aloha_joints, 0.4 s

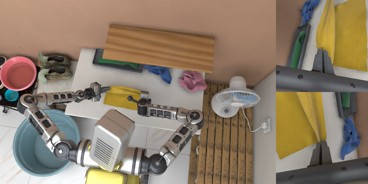R joints 85 37 -108 120 -146 71 10, 470 -95 854, 64 7 -77, 77 -4 64, 3. L joints 105 54 -139 116 -16 -9 -136, 474 137 863, 54 -62 -57, -70 5 -71, 2. Torso joints 372. Base. Camera -19 -168 2320, 32 7 -94, 16 -99 -2
[1.827, 0.944, -2.422, 2.016, -0.288, -0.166, -2.365, 0.02, 1.484, 0.638, -1.886, 2.094, -2.554, 1.240, 0.178, 0.02, 0.372, 0.000, 0.000, 0.000]

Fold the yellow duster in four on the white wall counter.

[1.654, 1.020, -2.330, 2.063, -0.356, -0.247, -2.456, 0.04, 1.417, 0.623, -1.925, 2.148, -2.692, 1.317, 0.274, 0.04, 0.373, 0.000, 0.000, 0.000]
